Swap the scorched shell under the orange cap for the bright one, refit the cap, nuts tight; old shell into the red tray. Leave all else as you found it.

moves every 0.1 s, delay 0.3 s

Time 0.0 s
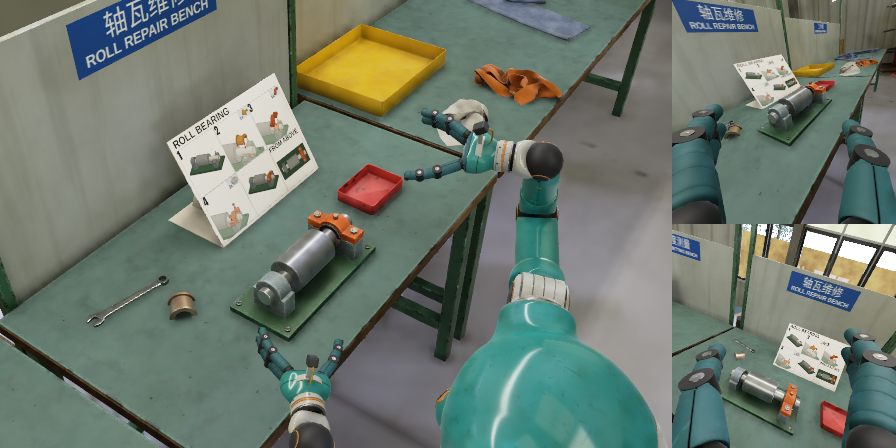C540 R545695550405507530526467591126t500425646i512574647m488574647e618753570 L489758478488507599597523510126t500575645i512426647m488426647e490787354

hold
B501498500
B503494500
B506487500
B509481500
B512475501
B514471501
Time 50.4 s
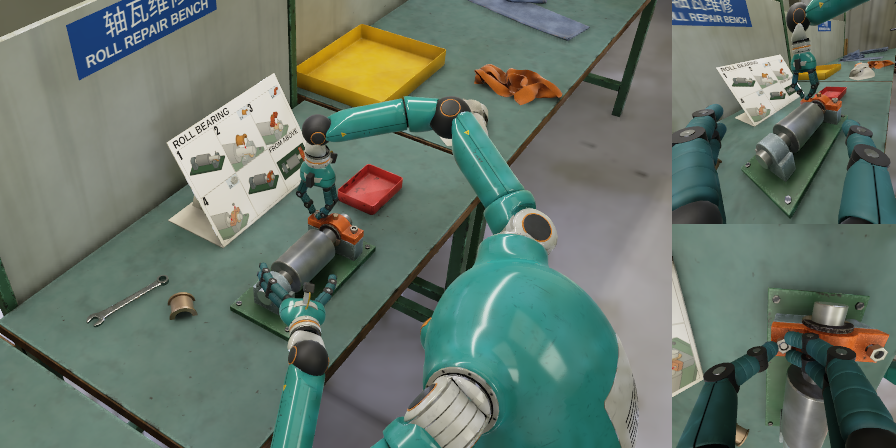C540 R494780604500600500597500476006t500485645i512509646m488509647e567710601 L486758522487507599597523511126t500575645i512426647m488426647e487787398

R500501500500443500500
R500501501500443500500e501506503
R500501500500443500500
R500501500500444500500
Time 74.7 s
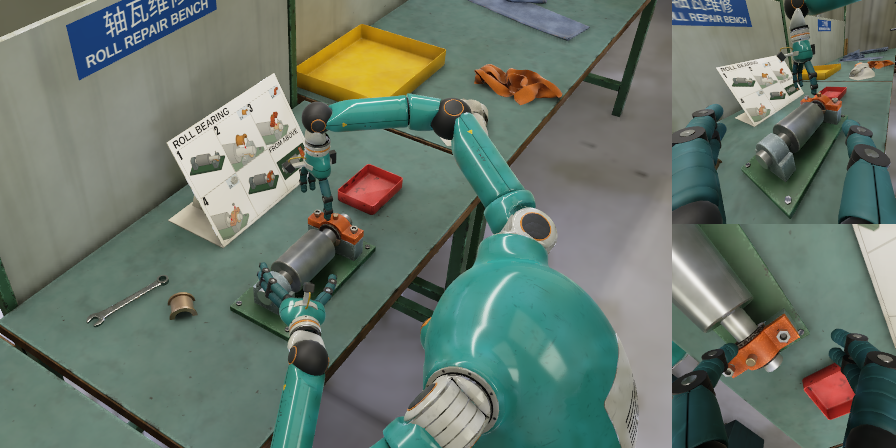C540 R494772604500600500476500597098t500441645i512556646m488556646e568711602 L486758522487507599597523511126t500575645i512426647m488426647e487787398

R500504500500548500500t500508500i500487487m500487487
R500504501500545500500t500509499i500487487m500488487e498501500
R499503500500538500500t500509495i500489490m500489490
R500502500500524500500t500509491i500490495m500490495
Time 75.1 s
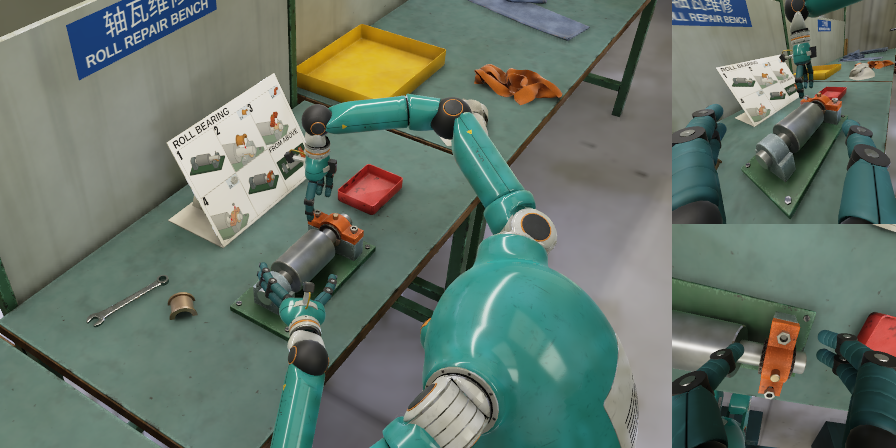C540 R494774604500600500547500588075t500448646i512540642m488540642e568710601 L486758522487507599597523511126t500575645i512426647m488426647e487787398

Rt500510488i500491499m500491499
Rt500512488i500495500m500495500
Rt500510492i500495500m500495500
Rt500508496i500496500m500495500
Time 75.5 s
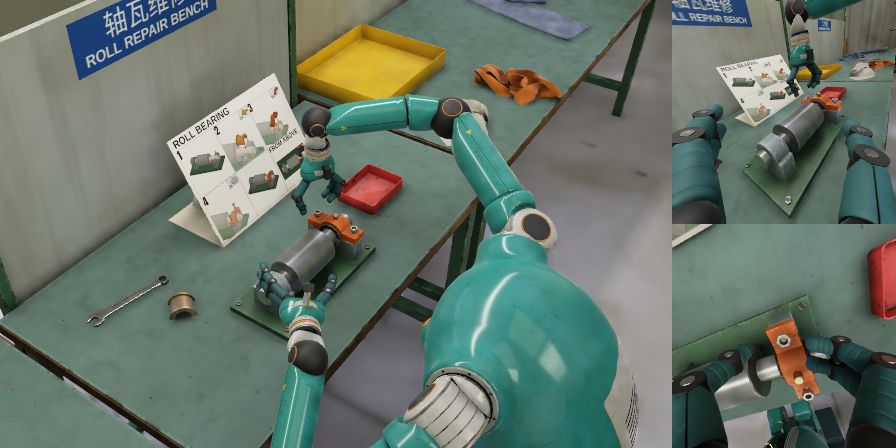C540 R494775604500600500581500558049t500460639i512526631m488526631e568710601 L486758522487507599597523511126t500575645i512426647m488426647e487787398

Rt500506499i500496500
Rt500505500
Ri500500499m500500499
Rt500503499i500499499m500499499
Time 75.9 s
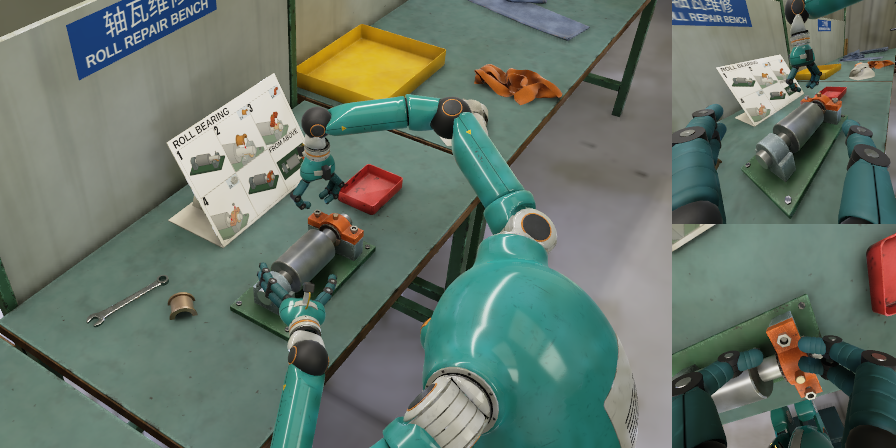C540 R494775604500600500581500559031t500472629i512520631m488520631e568710601 L486758522487507599597523511126t500575645i512426647m488426647e487787398

R500502500500502500500t500504500i500499500m500499500
R500506500500509500500t500501500i500499500m500499500
R500510500500516500500t500503499i500497499m500497499
R500513500500519500500t500501500i500499500m500499500
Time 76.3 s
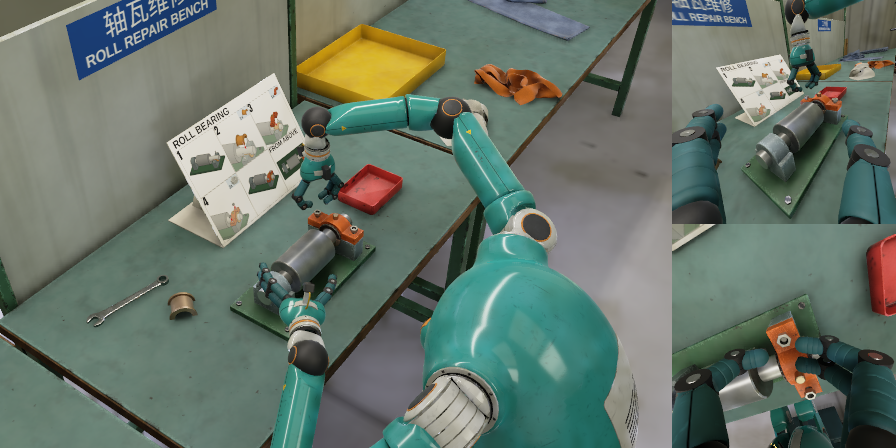C540 R494775604500600500581500558024t500477629i512519630m488518630e568710601 L486758522487507599597523511126t500575645i512426647m488426647e487787398

R500514499500517500500t500503500i500498500m500499500
R501513500500509500500t500501501i500502501m500502501
R500509500
R500505500
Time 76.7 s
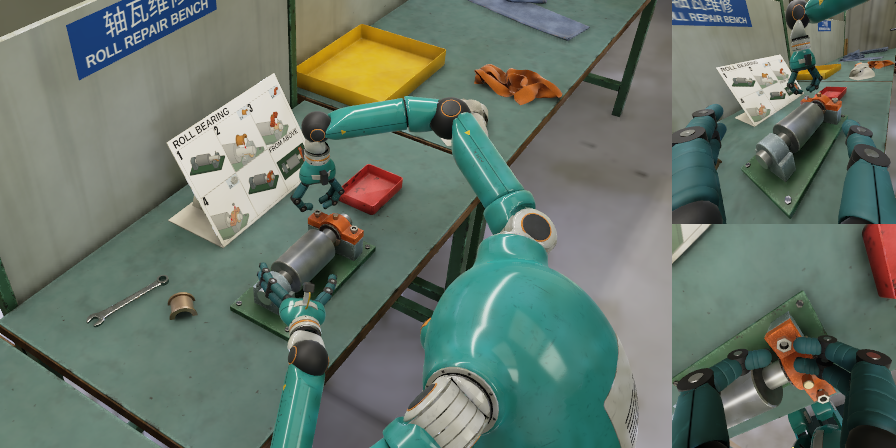C540 R494780604500600500592500538020t500480629i512517630m488517630e567711601 L486758522487507599597523511126t500575645i512426647m488426647e487787398

R500502500
hold
hold
Rt500505500i500495500m500495500
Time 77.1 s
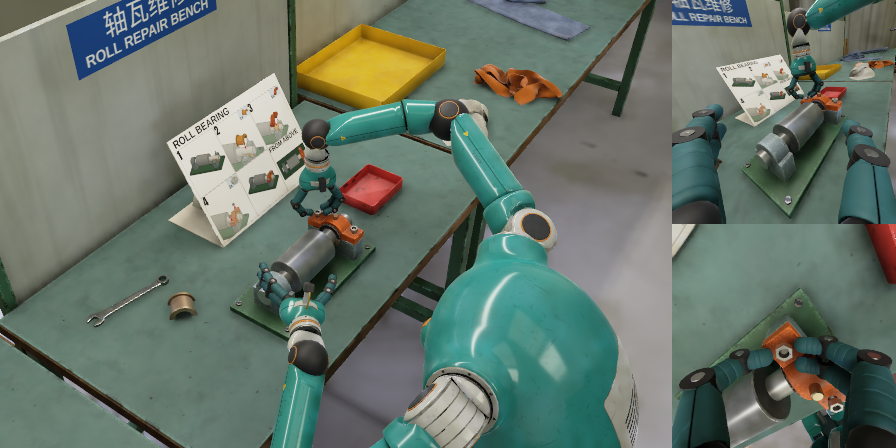C540 R494783603500600500594500534021t500480629i512518630m488518630e567711601 L486758522487507599597523511126t500575645i512426647m488426647e487787398

hold
Rt500505500i500495500m500495500
Rt500499500i500495500m500495500
Rt500498500i500495500m500495500
Ri500495500m500495500
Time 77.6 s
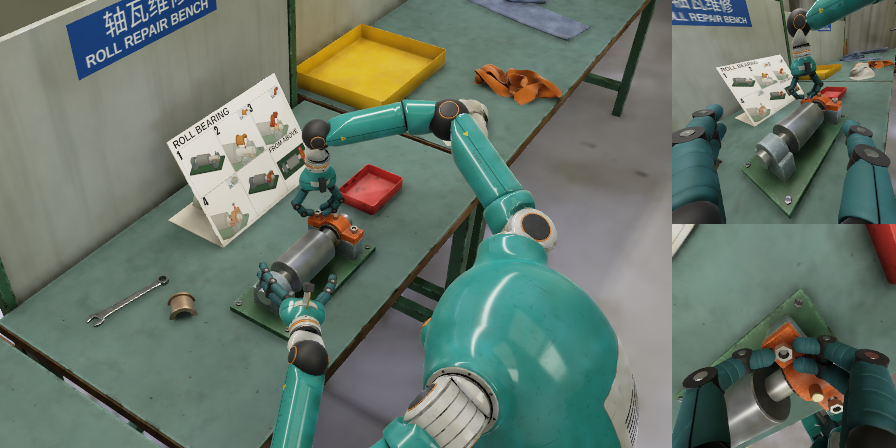C540 R494783604500600500594500534013t500484630i512515631m488515631e567711601 L486758522487507599597523511126t500575645i512426647m488426647e487787398

Ri500501500m500495500
Ri500501500m500495500
Rt500502500i500499500m500499500
R499500500500499500500t500504499i500497499m500499498
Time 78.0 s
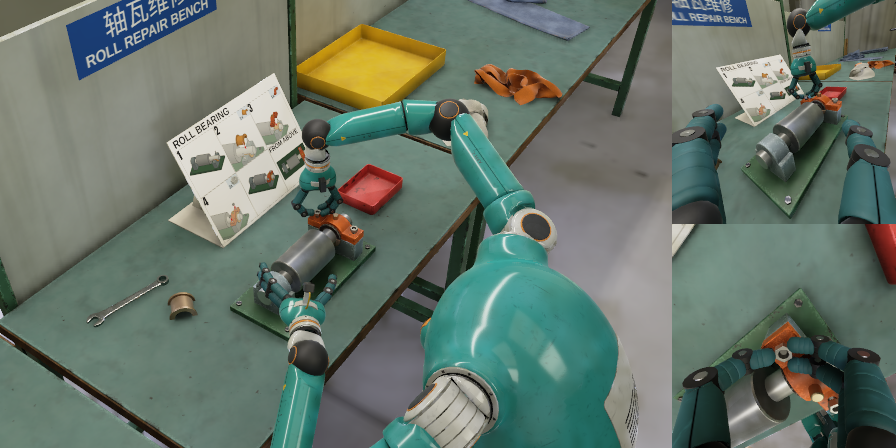C540 R494783604500600500594500534010t500482630i512511631m488509631e567711601 L486758522487507599597523511126t500575645i512426647m488426647e487787398

R499500500500492500500t500505498i500496498m500498497
R499500500500483500500t500503498m500498498
R500500500500468500500i500495498m500496498e500504502
R500500500500455500500t500503499
R500500500500450500500
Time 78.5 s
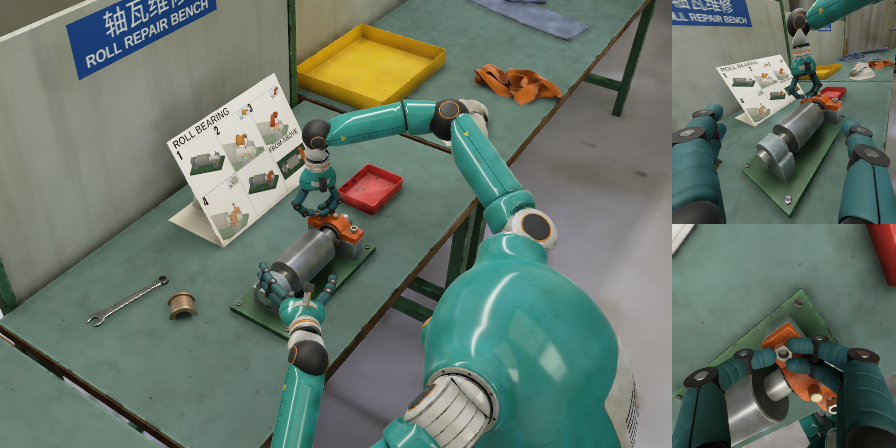C540 R494783604500600500591500542008t500484629i512511631m488509631e567711601 L486758522487507599597523511126t500575645i512426647m488426647e487787398

R499500500500449500500e502504502
R499500500500448500500t500504498
R500500500500448500500
R500500499500449500500i500495497e501504502
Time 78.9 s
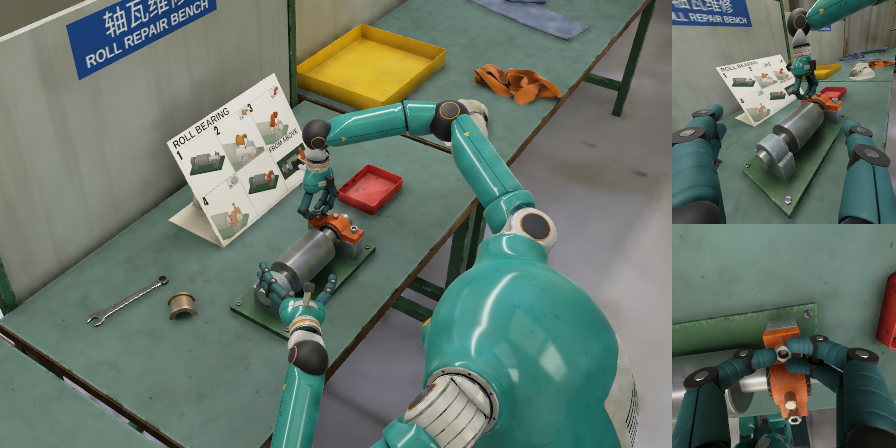C540 R494783604500600500547500588008t500484629i512511631m488509631e568713602 L486758522487507599597523511126t500575645i512426647m488426647e487787398

R500500499500449500500
R500499499500449500500
R500498499500452499500
R500497499500469499500
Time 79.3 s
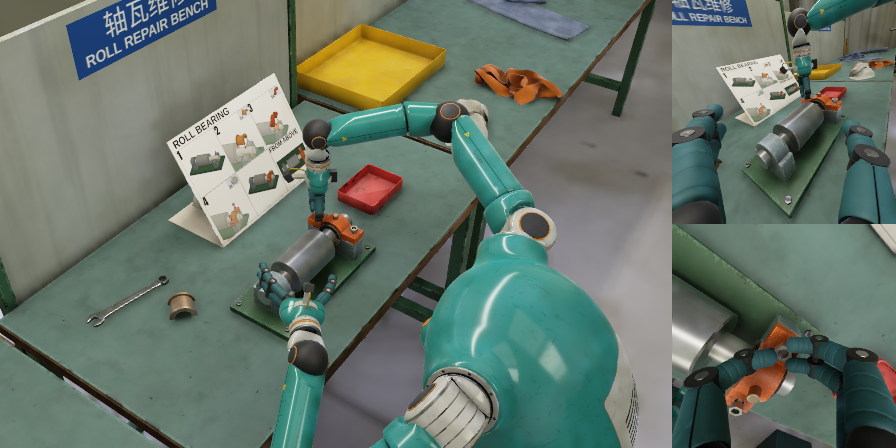C540 R494783604500600500473500596008t500485629i512510631m488509631e568714603 L486758522487507599597523511126t500575645i512426647m488426647e487787398

R500497499
R501496500t500503499
R501494501t500502500m500497499
R500492501
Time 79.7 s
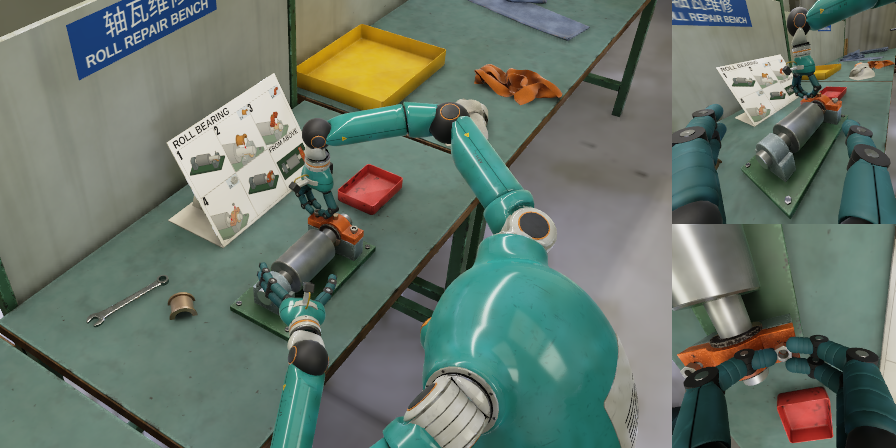C540 R494782603500600500426500567008t500485629i512510631m488509631e568714603 L486758522487507599597523511126t500575645i512426647m488426647e487787398

R500491500
R500491499t500503499
R500492500
R500494501
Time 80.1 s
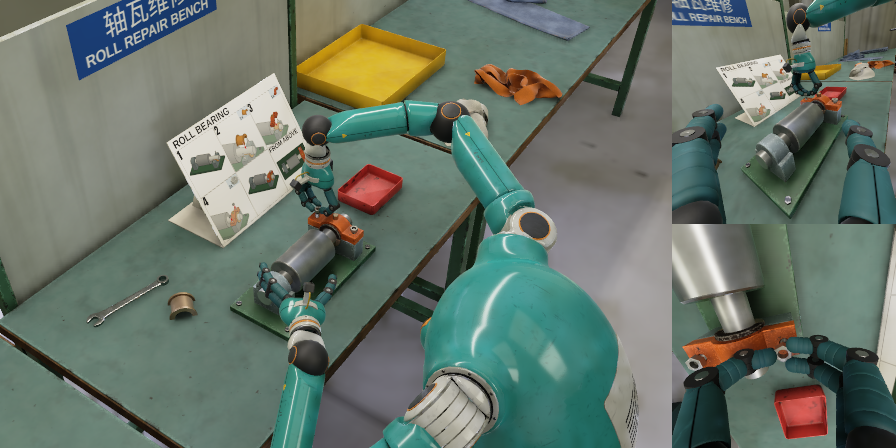C540 R494779604500600500426500567008t500484630i512510631m488508631e568713602 L486758522487507599597523511126t500575645i512426647m488426647e487787398

R500496500
hold
hold
hold
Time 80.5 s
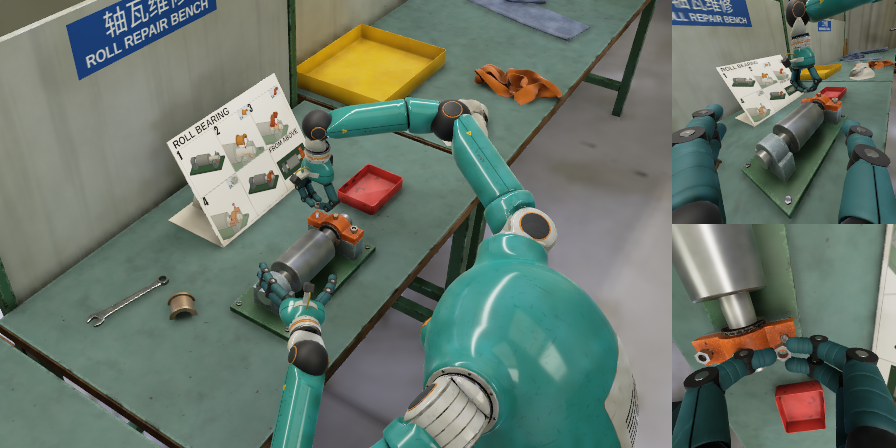C540 R494776604500600500426500567008t500484630i512510631m488508631e568712602 L486758522487507599597523511126t500575645i512426647m488426647e487787398

R512498502500511500500
R527495504500525500500
R542496506500538501500
R551499506500547501500
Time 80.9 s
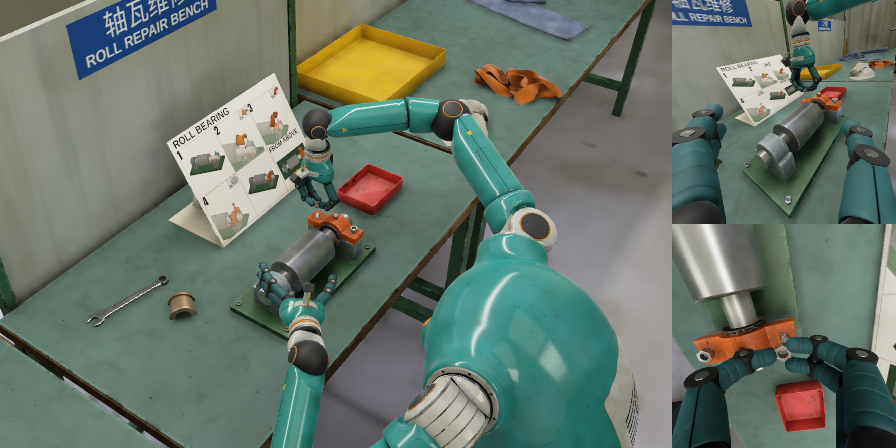C540 R496776604500600500430500572008t500484630i512510631m488508631e570712603 L486758522487507599597523511126t500575645i512426647m488426647e487787398

R556502506500552500500
R556506507499552500500t500504498
R551520506499548500500i500495497
R544536506499542499500
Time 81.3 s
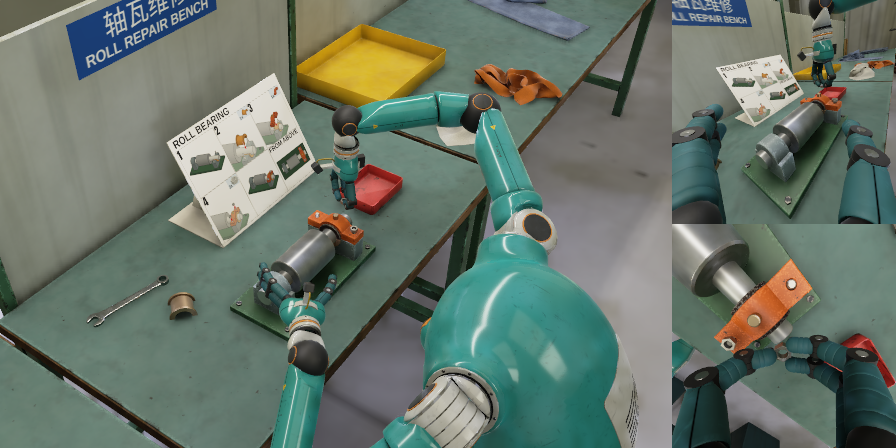C540 R516775606499600501488499599008t500484630i512510631m488508631e591711609 L486758522487507599597523511126t500575645i512426647m488426647e487787398

R532548504500532499500
R523554503500522499500
R516549502500515500500
R510538501500510500500
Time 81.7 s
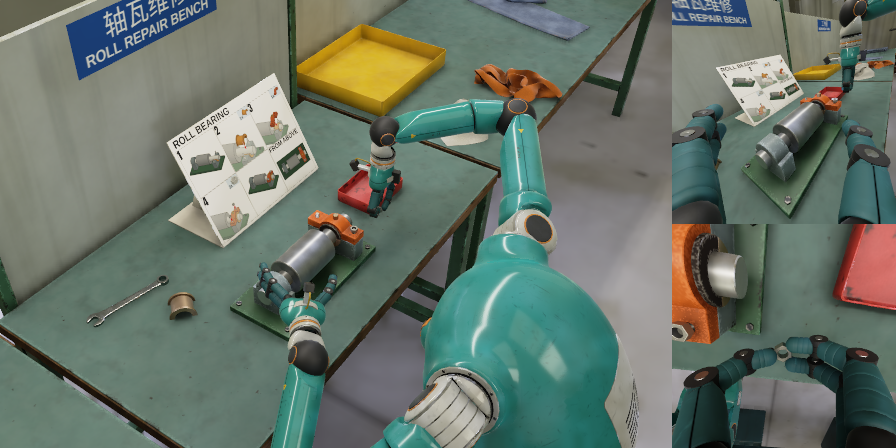C540 R535789608500600500548500588008t500484629i512510631m488508631e609717611 L486758522487507599597523511126t500575645i512426647m488426647e487787398

R505525500500505500500
R502515500
R500507500t500503499m500498499
hold
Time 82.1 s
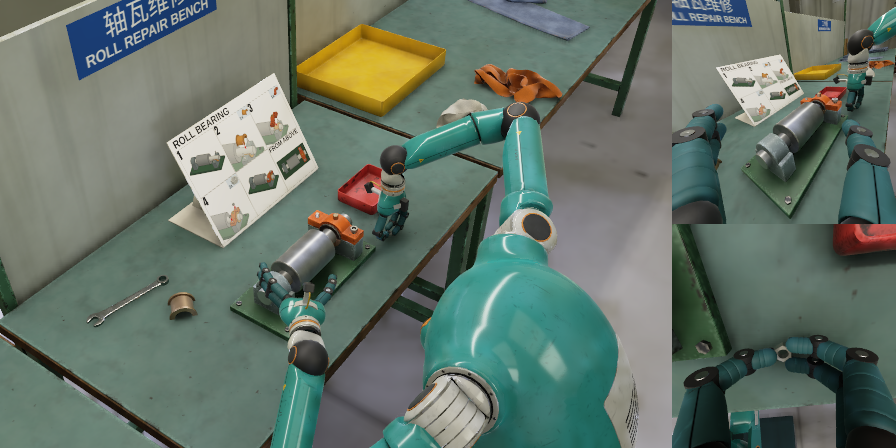C540 R540806609501600500562500579008t500484629i512510631m488508631e609719612 L486758522487507599597523511126t500575645i512426647m488426647e487787398

hold
hold
Rt500502499i500497499m500499500
Rt500501500i500499500m500499500
Rt500498500i500502500m500502500
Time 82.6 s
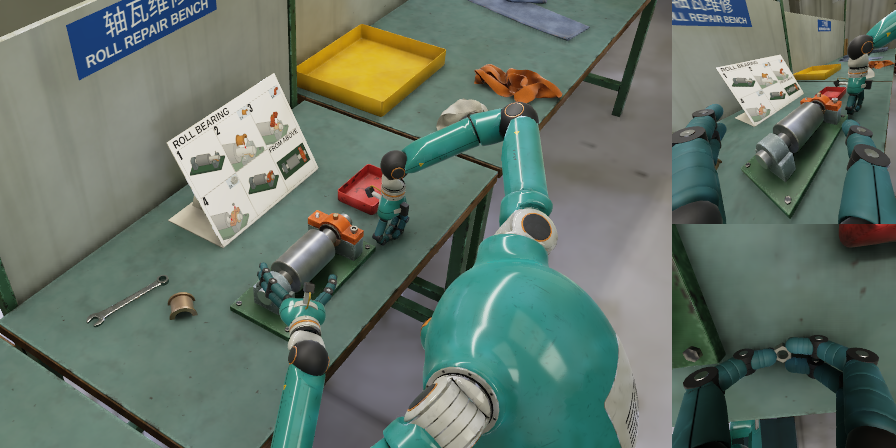C540 R540807609500600500562500579008t500484629i512510630m488508631e608719612 L486758522487507599597523511126t500575645i512426647m488426647e487787398

R500499500t500497500i500503500m500503500
R500485500500500500500t500496500i500504500m500504500
R498467499500501500500t500495500i500508500m500510500
R495451495500504500500t500498500i500506500m500508500
R490442491500507500500t500501500
R481443484500512500500m500502500
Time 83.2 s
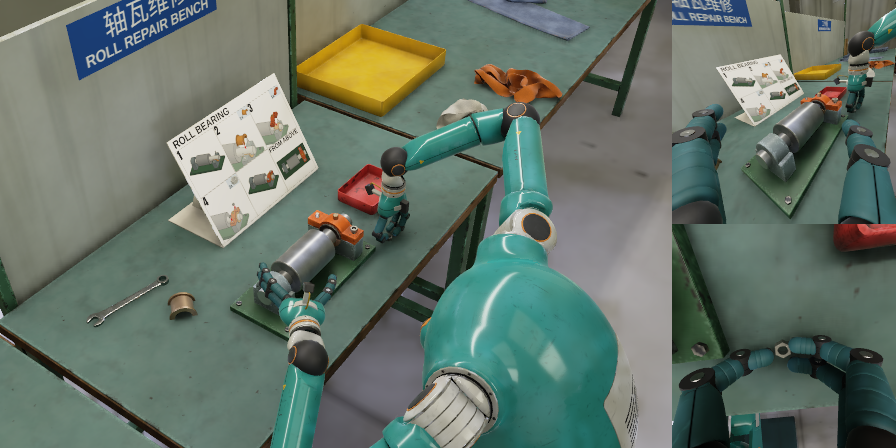C540 R540801609500600500562500578017t500480629i512514630m488513631e611719611 L486758522487507599597523511126t500575645i512426647m488426647e487787398

R472452476500518500500
R463473468500524499500
R458491465499527499500e452482493
R464500470499524500500
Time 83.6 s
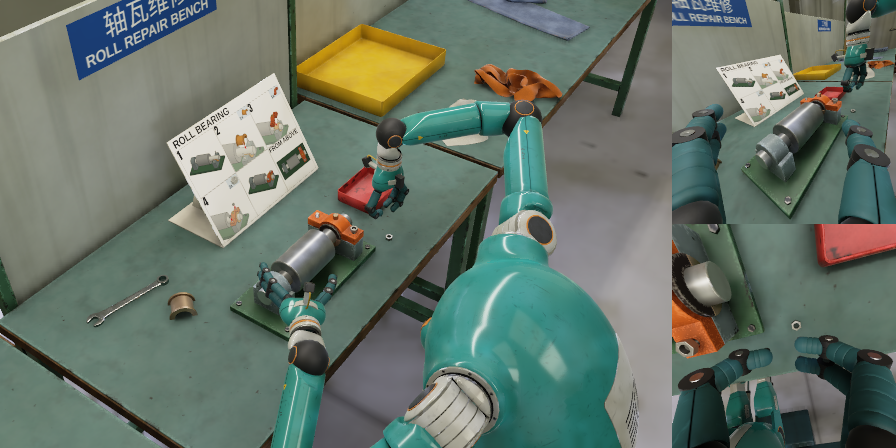C540 R532777602499600501575500566021t500480629i512518630m488519631e606715611 L486758522487507599597523511126t500575645i512426647m488426647e487787398

R475502478500517501500
R487501488500509501500
hold
hold
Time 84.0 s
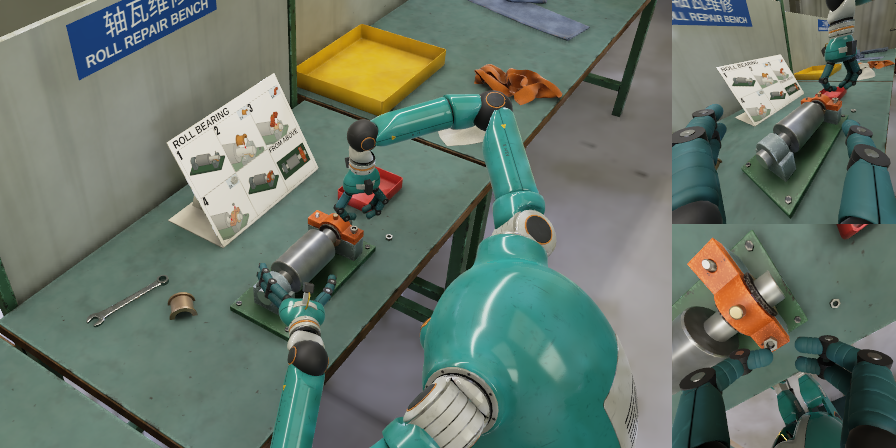C540 R517775589500600500593499537021t500480629i512518630m488519631e589709607 L486758522487507599597523511126t500575645i512426647m488426647e487787398

hold
hold
R499509501500498500500
R499518501500496500500
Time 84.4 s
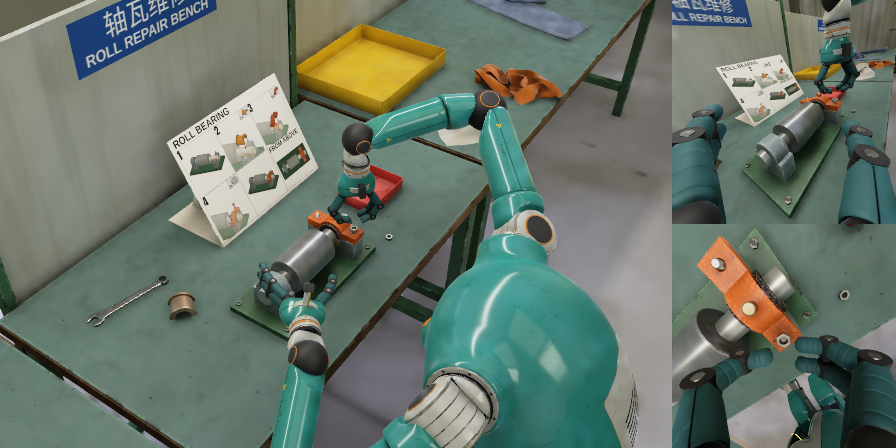C540 R516776588500600500594500535021t500480629i512518630m488519631e588708607 L486758522487507599597523511126t500575645i512426647m488426647e487787398

R500519501
R500513500
R500507500
hold
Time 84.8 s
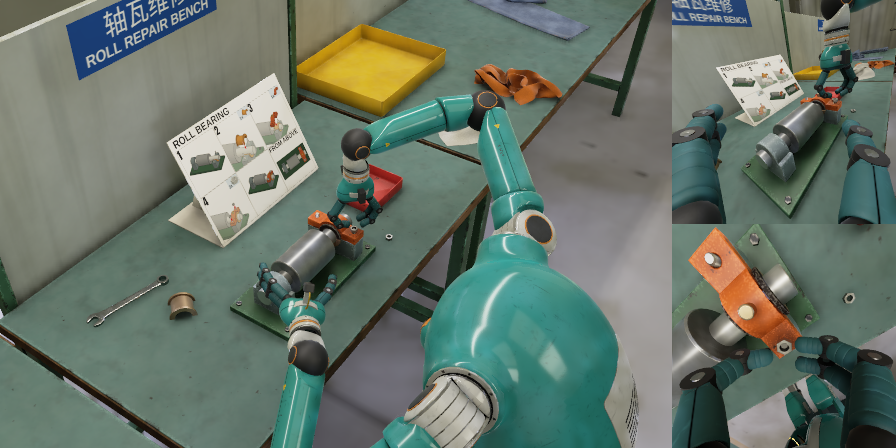C540 R516781589500600500592500538021t500480629i512518630m488519631e587709607 L486758522487507599597523511126t500575645i512426647m488426647e487787398

hold
hold
R500500500500499500500t500505500i500495500m500495500
hold
Rt500505500i500495500m500495500
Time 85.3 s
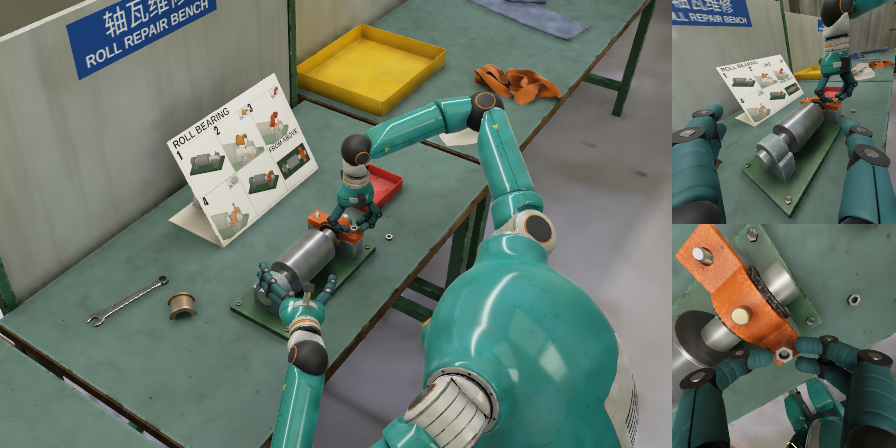C540 R516783589500600500592500538021t500480629i512518630m488519631e587709607 L486758522487507599597523511126t500575645i512426647m488426647e487787398

Rt500503500i500495500m500495500
Rt500498500i500495500m500495500
Ri500495500m500499500
Ri500495500
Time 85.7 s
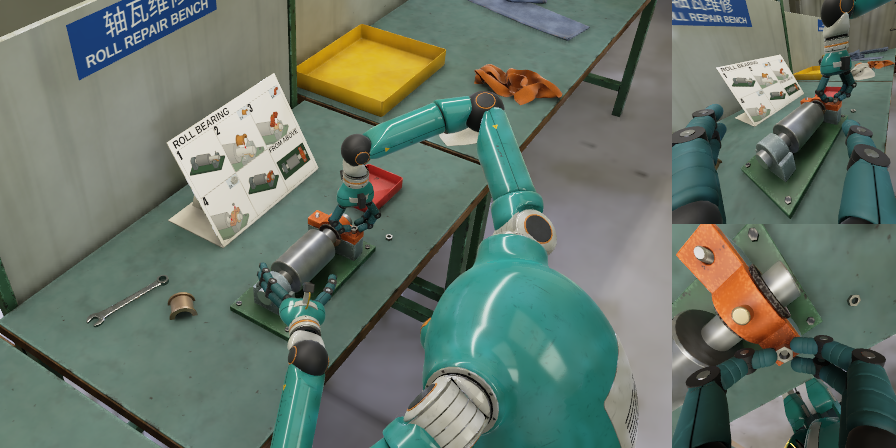C540 R516783589500600500592500539011t500485630i512513631m488513631e587709607 L486758522487507599597523511126t500575645i512426647m488426647e487787398

R500500500i500495500
Rt500501500i500499500m500499500
R500500499500499500500t500504499i500499499m500497499
R500500499500492500500t500505498i500498498m500496498
R500500499500483500500t500503498i500498498m500497498
R500500500500469500500t500502499
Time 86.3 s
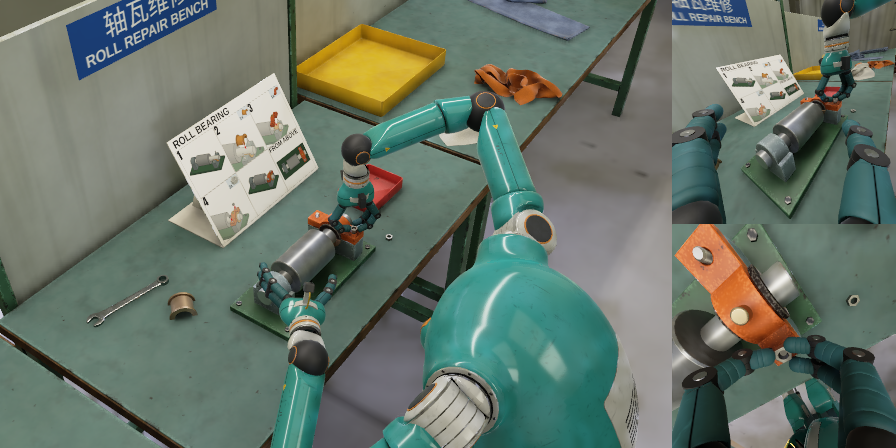C540 R516783589500600500592500539010t500483630i512508631m488512631e587709607 L486758522487507599597523511126t500575645i512426647m488426647e487787398

R500500500500458500500
R500500500500453500500i500497498m500497498e500505502
R500500500500452500500t500503499m500496498
R500500500500452500500
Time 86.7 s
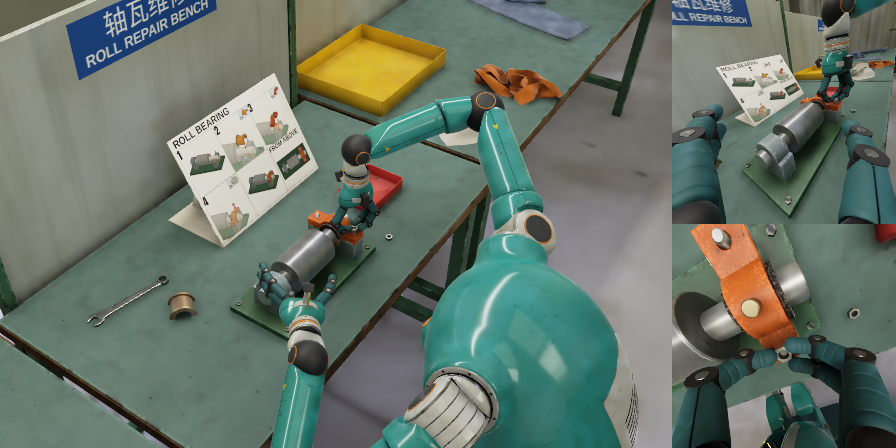C540 R516783589500600500573500568008t500485629i512509631m488512631e587709607 L486758522487507599597523511126t500575645i512426647m488426647e487787398

R500500500501452500500
R500500500501451500500
R500500500500452499500
R500499500500452499500e500503501
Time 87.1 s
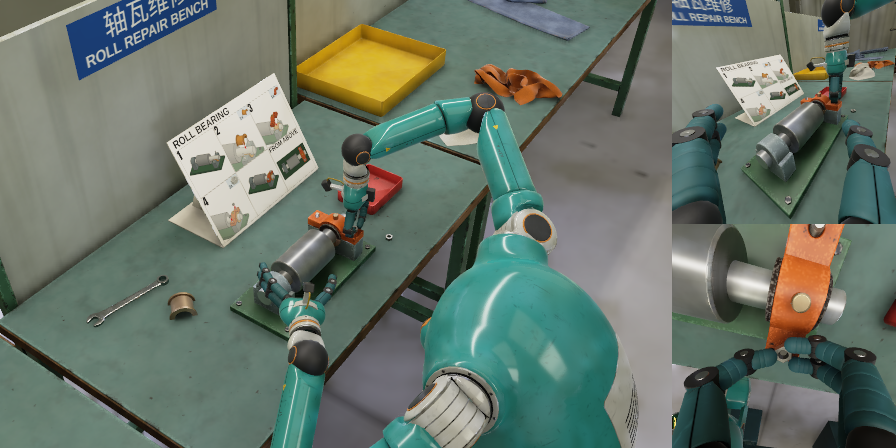C540 R516783589500600500511500599008t500485629i512509631m488512631e587710608 L486758522487507599597523511126t500575645i512426647m488426647e487787398

R501498500500455500500
R501497500500471500500
R500497500m500497498
R500495500t500502499
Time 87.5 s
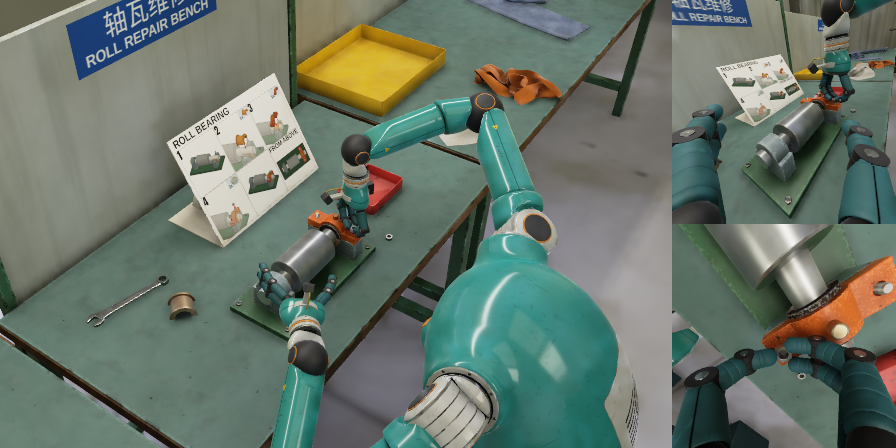C540 R516783589500600500444500583008t500485629i512508631m488511631e587711608 L486758522487507599597523511126t500575645i512426647m488426647e487787398

R500493500
R500492500
R500491500
R500491500
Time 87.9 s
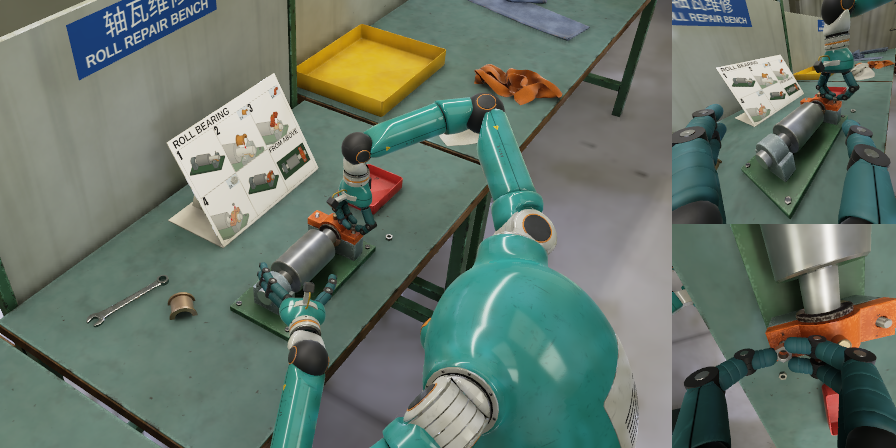C540 R516781589500600500430500572008t500485629i512509631m488511631e588711608 L486758522487507599597523511126t500575645i512426647m488426647e487787398

R500492500
R500494500
hold
R500499500
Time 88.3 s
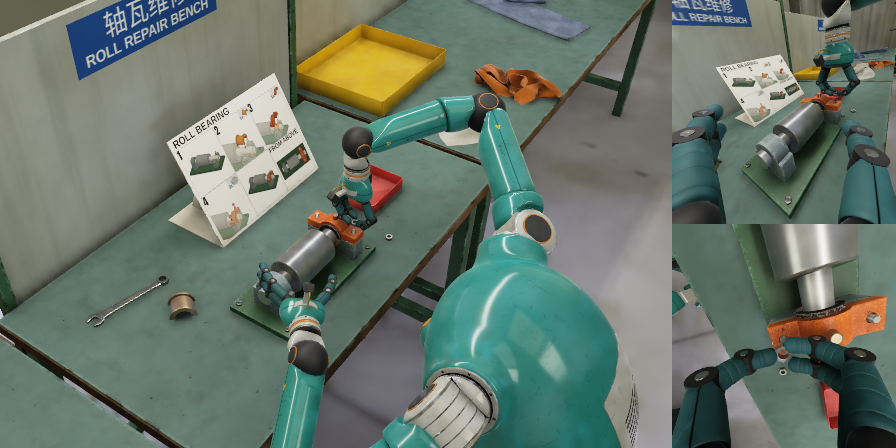C540 R516777589500600500430500572008t500484629i512509631m488511631e588710608 L486758522487507599597523511126t500575645i512426647m488426647e487787398

hold
hold
hold
R508497509500511500500
R517495519500525500500
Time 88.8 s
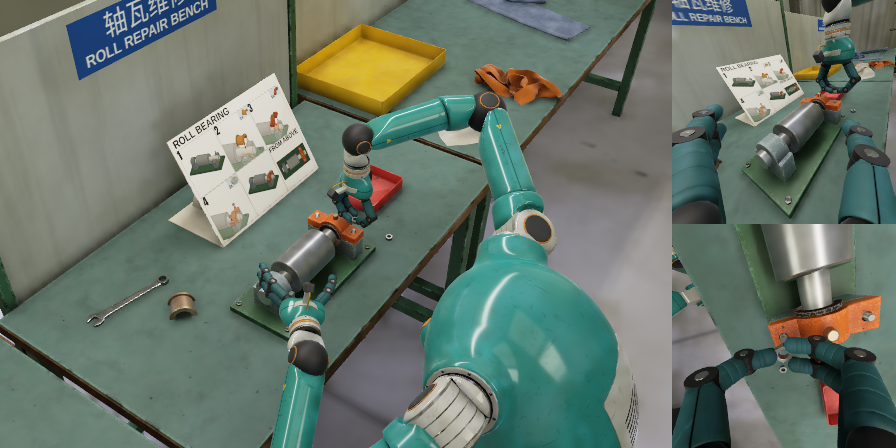C540 R516776589500600500430500572008t500484629i512509631m488511631e588710608 L486758522487507599597523511126t500575645i512426647m488426647e487787398

R527496529500538500500
R534499536500546500500
R537502539500550500500
R536506538500552500500
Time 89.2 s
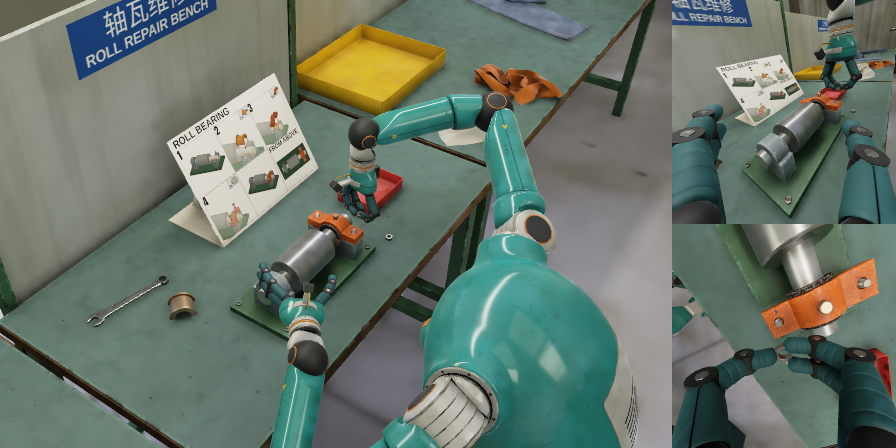C540 R523774596500600500458500591008t500484629i512509631m488511631e596711609 L486758522487507599597523511126t500575645i512426647m488426647e487787398

R533520535500548500500t500503499
R530536532500542500500m500496498e528512499
R522548524501532500500e517507499
R515553517501523500500e507502499
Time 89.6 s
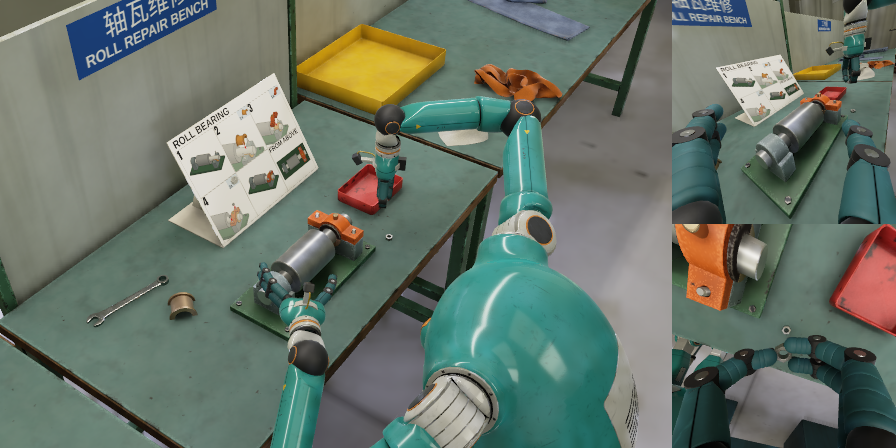C540 R538778612500600500530500595008t500485629i512509631m488511631e613718611 L486758522487507599597523511126t500575645i512426647m488426647e487787398

R509547510500514500500e499502501
R508538507500510500500
R503524504
R502515502
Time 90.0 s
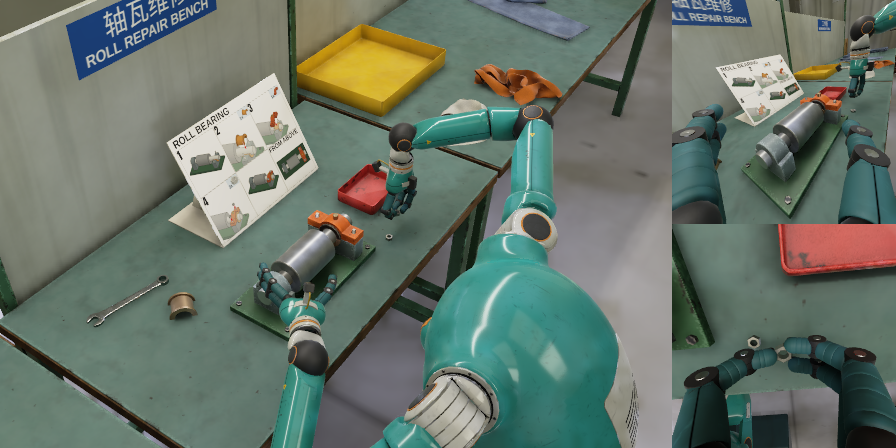C540 R546800620501600500563500578008t500485629i512509631m488511631e617720611 L486758522487507599597523511126t500575645i512426647m488426647e487787398

R500507500
Rt500502499i500498499m500497499
hold
R500501500
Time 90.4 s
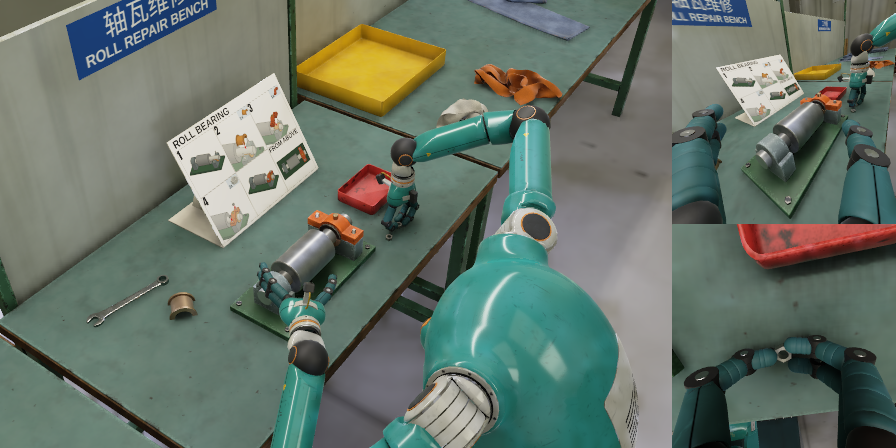C540 R547807621500600500566500575008t500485629i512508631m488511631e615720611 L486758522487507599597523511126t500575645i512426647m488426647e487787398

Rm500498499
Rt500501500i500499500m500499500
Rt500499500i500501500m500501500
Rt500498500i500502500m500502500
R500499500t500496500i500504500m500504500
R500486500500501500500t500495500i500505500m500505500
R498470499500502500500t500495500i500509500m500506500
R495455497500505500500t500499500
R492446494500508500500
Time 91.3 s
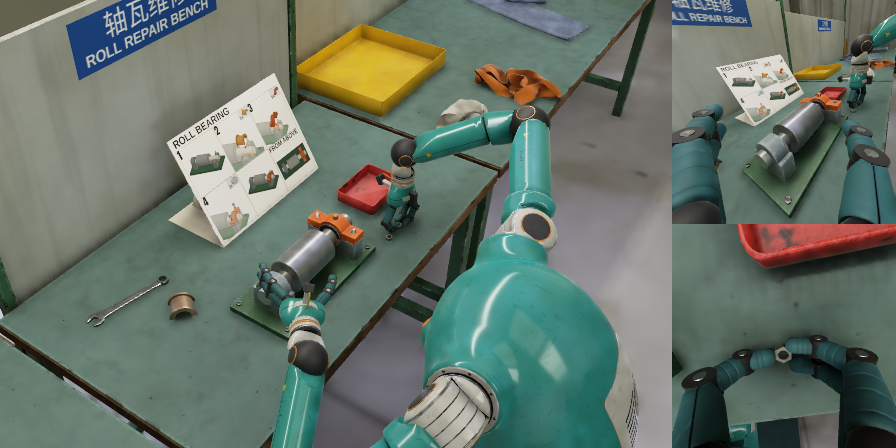C540 R547806621500600500566500575014t500482629i512511631m488514631e616721611 L486758522487507599597523511126t500575645i512426647m488426647e487787398

R488443492500512499500
R482446489500517499500
R470458482500529500500
R459474475499540500500
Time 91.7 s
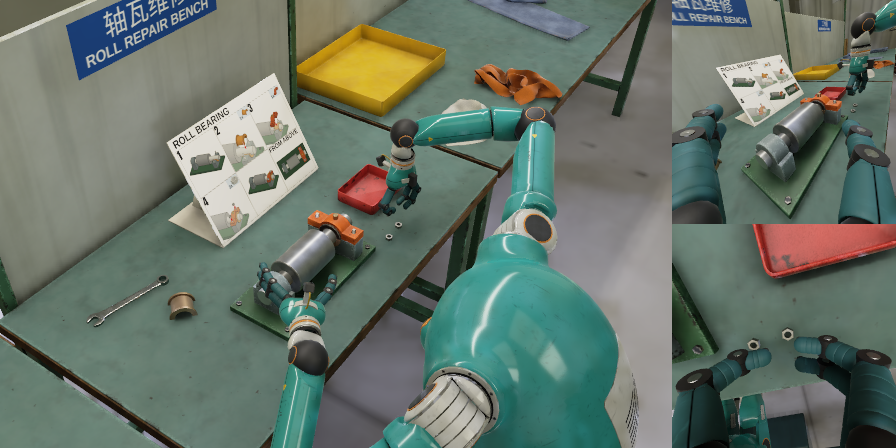C540 R544786620499600500573500568022t500479629i512519631m488519631e618720611 L486758522487507599597523511126t500575645i512426647m488426647e487787398

R451488471499547500500
R449497470500550500500e449482493
R451500471500549500500
R455501473500545501500
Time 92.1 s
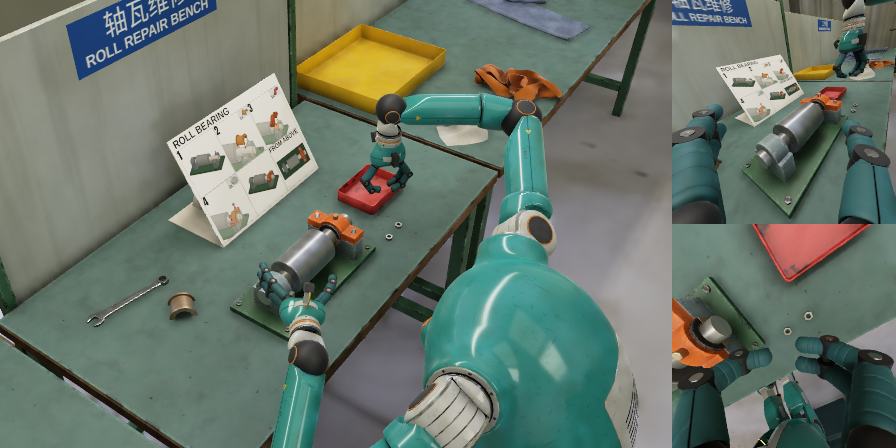C540 R530770611500600500596500527022t500480629i512519631m488519631e602712610 L486758522487507599597523511126t500575645i512426647m488426647e487787398

R464500478500536501500
R475500485500526500500
R487500492500514501500
hold
